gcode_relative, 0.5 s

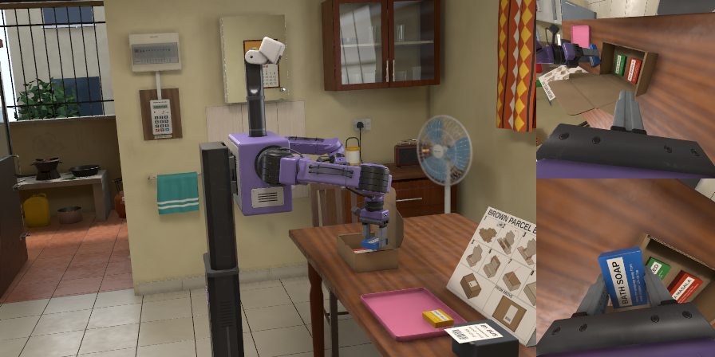R 442 -80 868, -1 -1 -100, -56 83 0, 55. L 447 270 1006, -1 -70 -71, 1 71 -70, 0. Base. Camera -240 -1903 1476, 16 97 -18, 98 -17 -6

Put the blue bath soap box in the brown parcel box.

T1 G91 G1 X12.7 Y110.0 Z-1.4 A0.0 B0.0 C-26.0 S52.7
